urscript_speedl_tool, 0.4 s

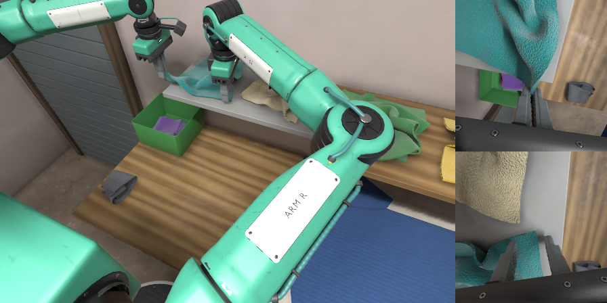R -4 420 595, 3 99 11, -26 11 -96, 39. L -200 399 668, 5 100 9, -41 10 -91, 4. Base. Camera 808, -1 75 66, 100 1 0

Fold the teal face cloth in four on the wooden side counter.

speedl(in_tool([0.000, 0.000, 0.008, 0.00, 0.00, -0.03]), a=5) # right
rq_move(165) # right
speedl(in_tool([0.000, 0.000, 0.000, 0.00, 0.00, 0.00]), a=5) # left
rq_move(244) # left
set_base([0.000, 0.000, 0.000])
